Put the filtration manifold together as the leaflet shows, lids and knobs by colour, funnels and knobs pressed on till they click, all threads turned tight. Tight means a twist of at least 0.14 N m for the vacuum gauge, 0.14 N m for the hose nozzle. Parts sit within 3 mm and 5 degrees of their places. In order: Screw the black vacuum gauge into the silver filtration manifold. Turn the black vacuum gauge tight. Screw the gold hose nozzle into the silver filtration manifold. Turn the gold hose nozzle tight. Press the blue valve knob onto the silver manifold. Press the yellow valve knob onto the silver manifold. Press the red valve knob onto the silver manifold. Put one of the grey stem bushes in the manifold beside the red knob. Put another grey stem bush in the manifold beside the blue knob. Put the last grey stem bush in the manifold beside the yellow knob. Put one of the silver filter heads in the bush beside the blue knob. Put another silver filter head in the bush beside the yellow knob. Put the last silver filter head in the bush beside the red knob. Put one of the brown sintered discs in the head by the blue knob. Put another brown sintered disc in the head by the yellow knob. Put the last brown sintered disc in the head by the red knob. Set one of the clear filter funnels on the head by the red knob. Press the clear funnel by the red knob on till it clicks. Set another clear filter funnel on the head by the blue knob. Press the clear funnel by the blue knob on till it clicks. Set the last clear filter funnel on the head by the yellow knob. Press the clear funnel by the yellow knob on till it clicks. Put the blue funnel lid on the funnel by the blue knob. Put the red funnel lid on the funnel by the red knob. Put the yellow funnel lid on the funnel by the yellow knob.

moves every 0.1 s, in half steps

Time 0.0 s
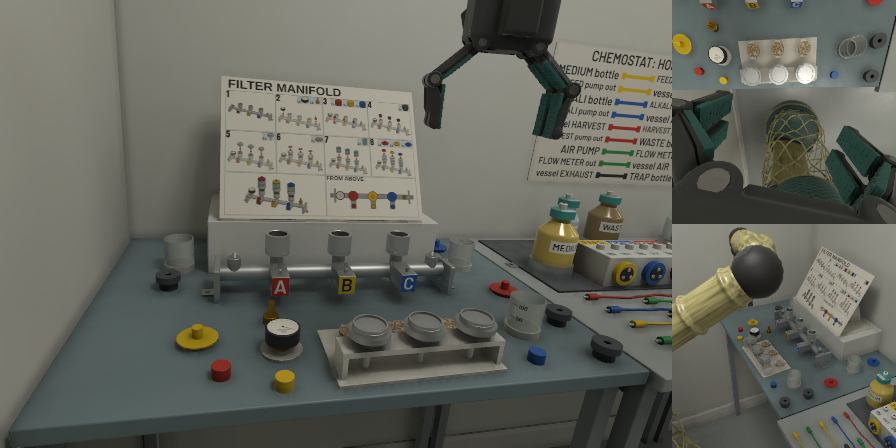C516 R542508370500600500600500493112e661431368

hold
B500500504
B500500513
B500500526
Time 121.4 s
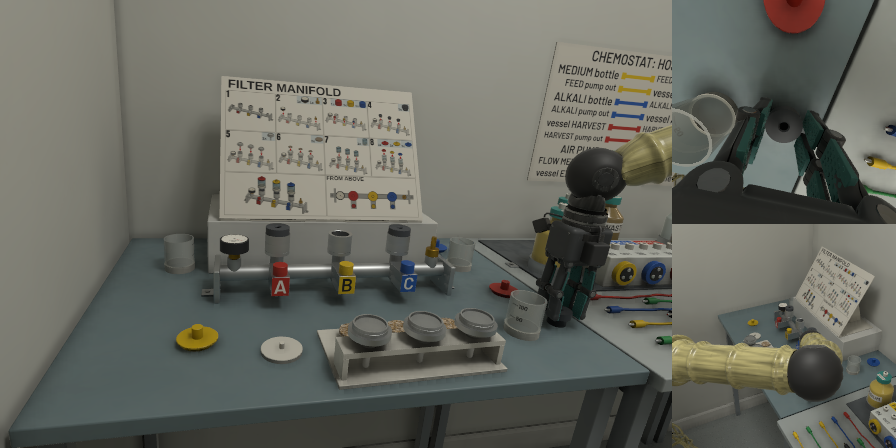C516 R605582419500600500597500523040e707468388

hold
R499500498500500500496
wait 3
R500484500
R499464498
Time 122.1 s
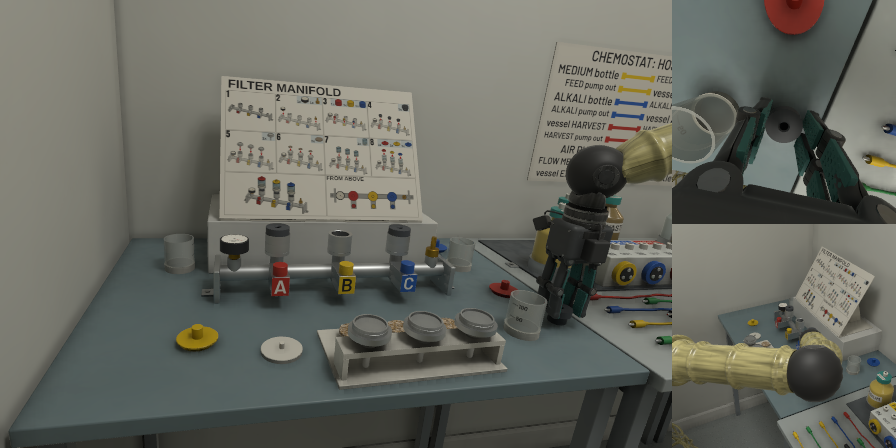C516 R605580419500600500597500523039e708468388

R499436498
R492416499
R463418504
R432432511
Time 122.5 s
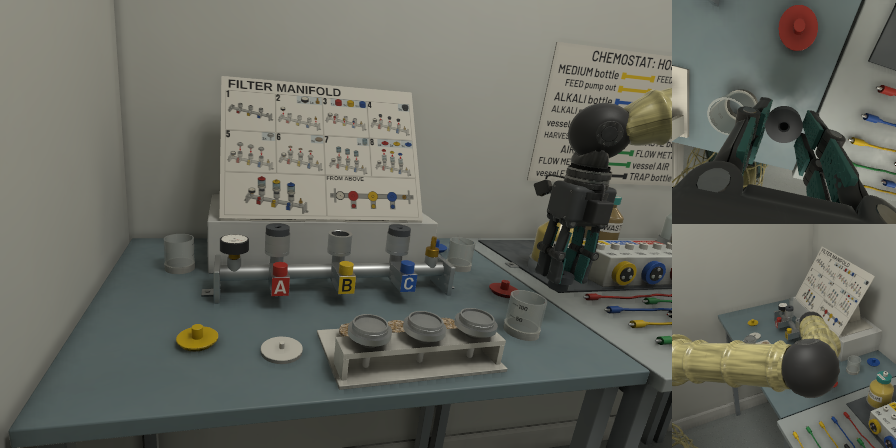C516 R600563420500600500597500523039e709463385

R410450516
R399462515
R399468515
R399470517
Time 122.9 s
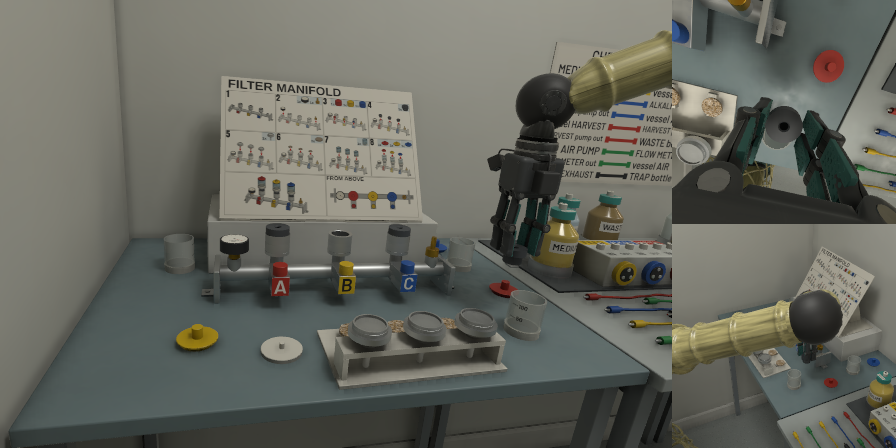C516 R578555424501600500597499523039e687449394

R397472519
R397472516
R397472516
R397472516
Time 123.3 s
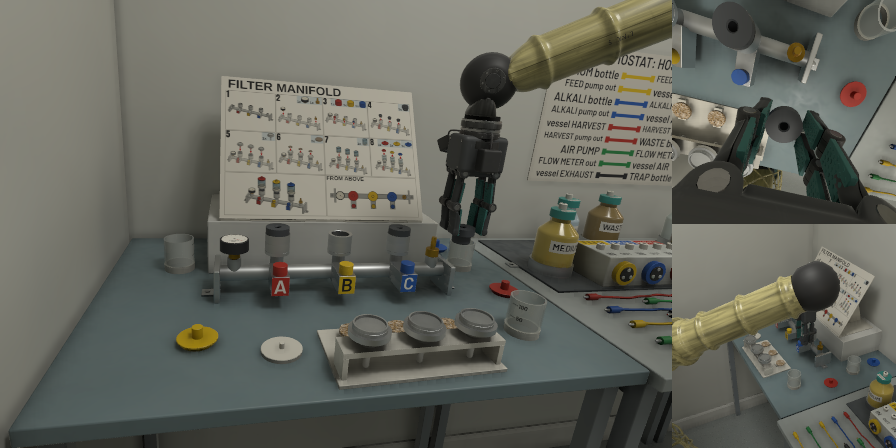C516 R556549427500600500597500523039e665442400

R396474517
R397476519
R399478517
R396480517
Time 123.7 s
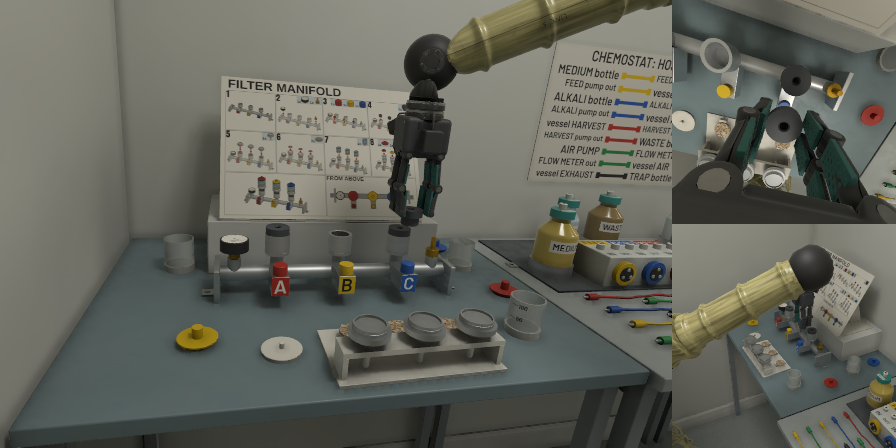C516 R533544431500600500597500523039e643439404

R396482517
R396488517
R400502516
R410518516
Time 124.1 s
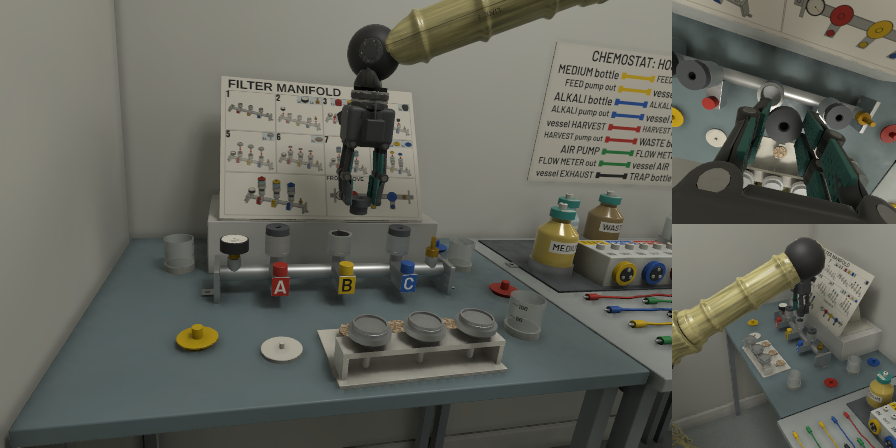C516 R510544435500600499597500523039e622441406

R445536511e438520503
R481542505
R501526502
hold
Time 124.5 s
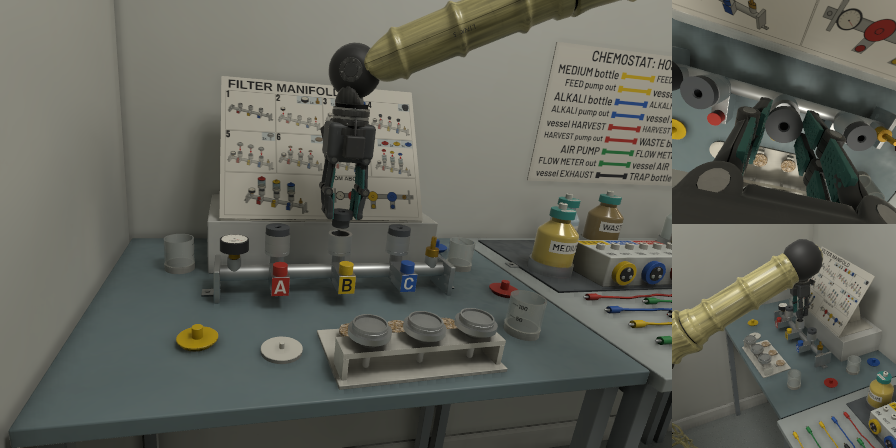C516 R505550436499600500597501523039e613445406

hold
R500500500
hold
R502504499
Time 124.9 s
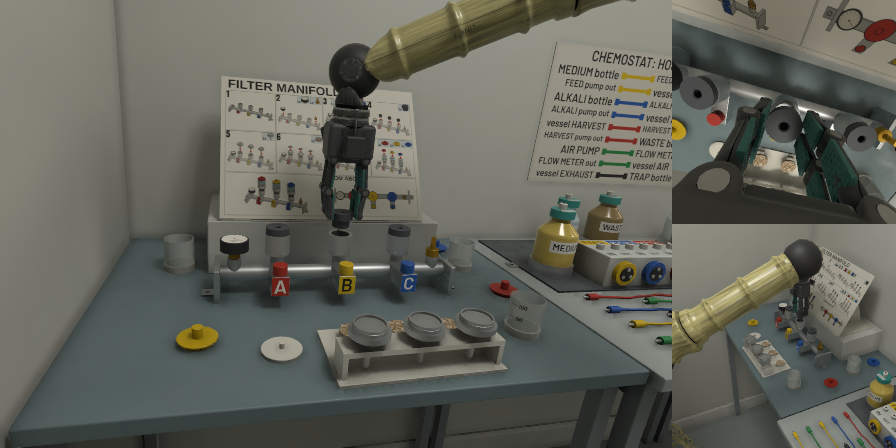C516 R505550436500600500597500523039e613445407

R502510499
R502512499
R500510500
R500510500
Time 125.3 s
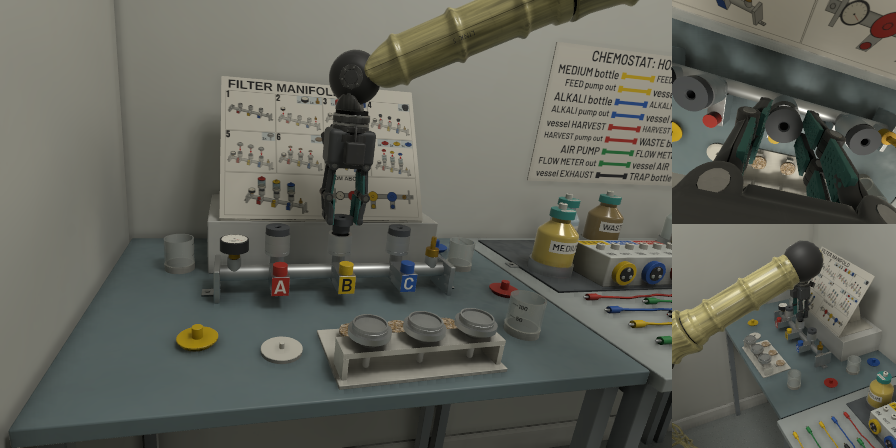C516 R506553436500600500597500523039e613446407

R499510498
R499510498
R500510500
R500510500
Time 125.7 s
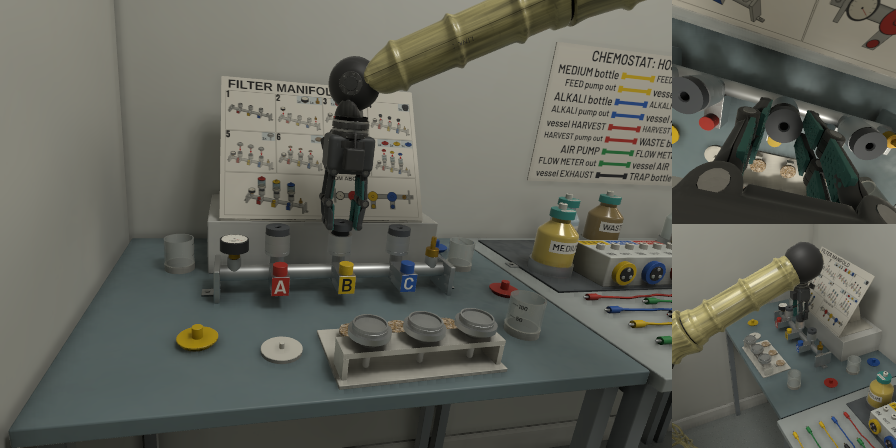C516 R506555436500600500597500523039e613447407

R500510500
R499510498
R499510498
R502506499
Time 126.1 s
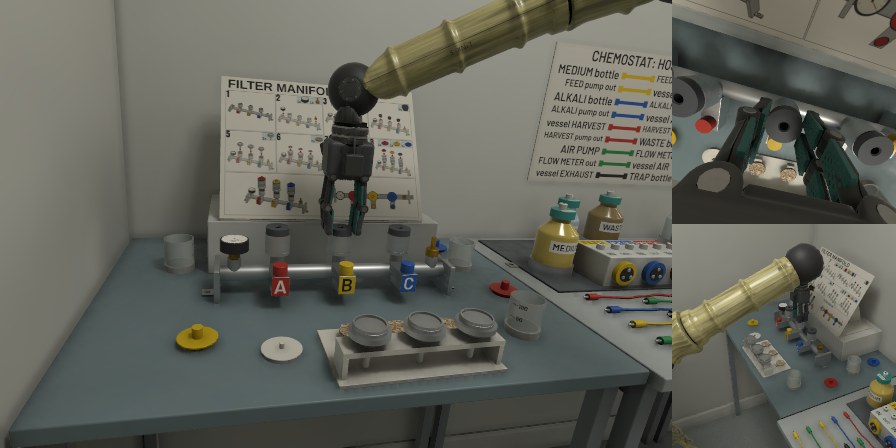C516 R506558436500600500597500523039e612449408

hold
hold
hold
R499502498500500500510
hold
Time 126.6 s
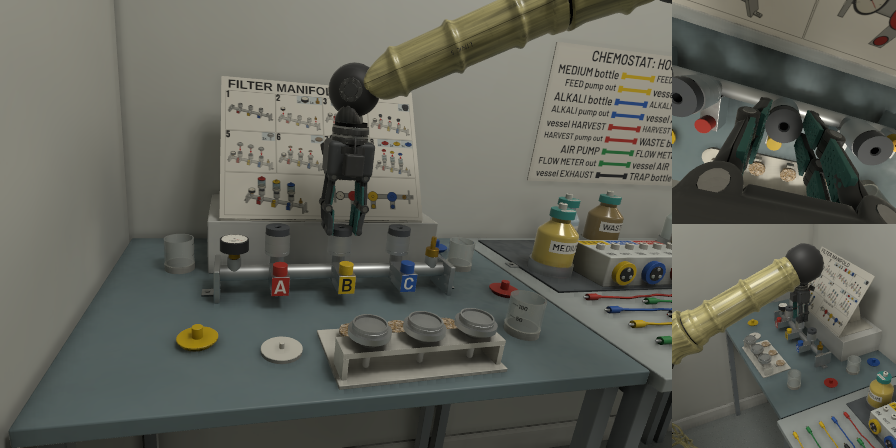C516 R506558436500600500597500523044e612449408

hold
hold
R500498500
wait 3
R499476498
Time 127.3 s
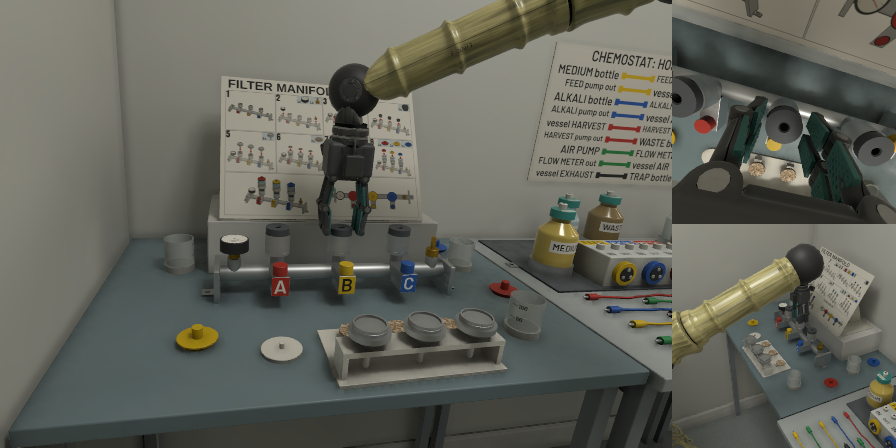C516 R506558436500600500597500523050e612449408

R505454493502500499517
R531450468
R555462441e559454484
R571480425499498498500e567458485
